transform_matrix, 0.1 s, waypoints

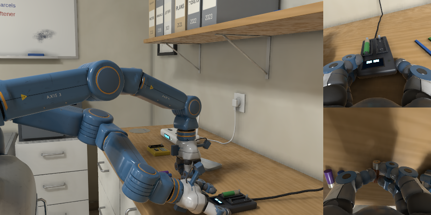R 614 44 33, 0 -4 -100, 9 -100 4, 3, tips 0 -13 108, 15 12 111, -16 12 111. L 611 -136 25, 92 5 -39, 0 -99 -14, 67, tips 0 46 116, 15 -36 116, -15 -50 117. Camera 219 -815 387, 34 93 -15, 94 -34 1
right matrix: 0.996 0.086 0.002 0.614 0.086 -0.996 -0.038 0.044 -0.001 0.038 -0.999 0.033; gripper: 0.003; thumb: 0.000 -0.013 0.108; index: 0.015 0.012 0.111; middle: -0.016 0.012 0.111
left matrix: 0.394 -0.004 0.919 0.611 -0.133 -0.990 0.052 -0.136 0.910 -0.142 -0.390 0.025; gripper: 0.067; thumb: 0.000 0.046 0.116; index: 0.015 -0.036 0.116; middle: -0.015 -0.050 0.117

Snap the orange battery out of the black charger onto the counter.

right matrix: 0.996 0.086 0.004 0.612 0.086 -0.996 -0.035 0.045 0.001 0.036 -0.999 0.024; gripper: 0.000; thumb: 0.000 -0.002 0.099; index: 0.015 0.001 0.102; middle: -0.015 0.001 0.102
left matrix: 0.395 -0.009 0.919 0.629 -0.128 -0.991 0.045 -0.132 0.910 -0.136 -0.392 0.025; gripper: 0.052; thumb: 0.000 0.036 0.115; middle: -0.014 -0.034 0.116
